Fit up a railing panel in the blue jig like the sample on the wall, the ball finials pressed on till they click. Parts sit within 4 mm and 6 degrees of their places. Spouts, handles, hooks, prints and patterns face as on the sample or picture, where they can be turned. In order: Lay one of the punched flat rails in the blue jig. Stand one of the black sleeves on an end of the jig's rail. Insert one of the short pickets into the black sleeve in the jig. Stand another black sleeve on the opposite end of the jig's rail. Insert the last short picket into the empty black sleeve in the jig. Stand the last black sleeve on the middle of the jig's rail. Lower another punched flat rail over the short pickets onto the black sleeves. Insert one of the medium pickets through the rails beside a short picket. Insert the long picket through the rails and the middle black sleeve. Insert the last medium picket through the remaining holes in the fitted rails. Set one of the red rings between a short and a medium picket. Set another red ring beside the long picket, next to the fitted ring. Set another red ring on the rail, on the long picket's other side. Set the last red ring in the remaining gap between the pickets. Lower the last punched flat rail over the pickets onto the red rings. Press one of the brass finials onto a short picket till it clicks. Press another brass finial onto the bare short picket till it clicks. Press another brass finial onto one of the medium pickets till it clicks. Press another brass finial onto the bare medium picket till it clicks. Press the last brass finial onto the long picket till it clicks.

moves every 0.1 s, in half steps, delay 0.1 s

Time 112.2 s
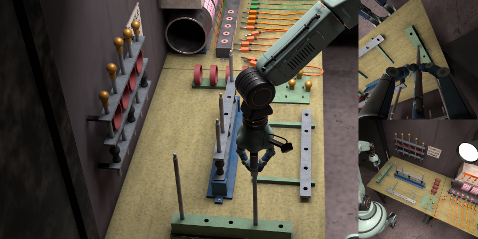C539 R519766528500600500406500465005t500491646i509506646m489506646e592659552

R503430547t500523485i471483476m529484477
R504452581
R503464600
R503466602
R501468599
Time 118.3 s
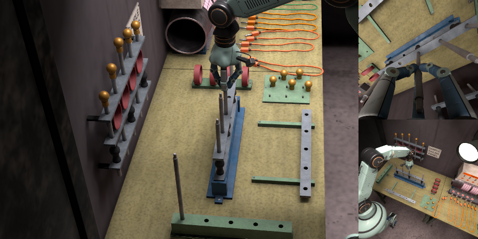C539 R506770619498600500406498466005t500491646i509506646m490506646e578671582

R500508500
hold
hold
Ri472482476m530486476
R502500498t500517490i477486483m524489483
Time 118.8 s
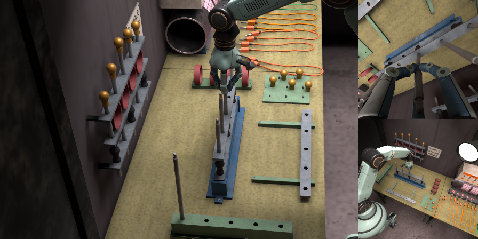C539 R506771619498600500406498466005t500491646i509506646m490506646e577671583

Rt500506497i492495495m509496495
R500502500t500499500i501501500m499500500
Rt500497500i502501500m497501500
Rt500495500i504502500m496502500
Rt500486500i511506500m490506500
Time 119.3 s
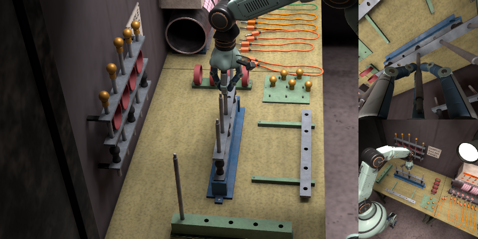C539 R506771619498600500406498466014t500486646i512508647m486508646e577671583

Rt500488500
Rt500493500i507503500m495503500
R500498500t500497500i504502500m498501500
R500486500t500497500m498501500
R500468500i502501500
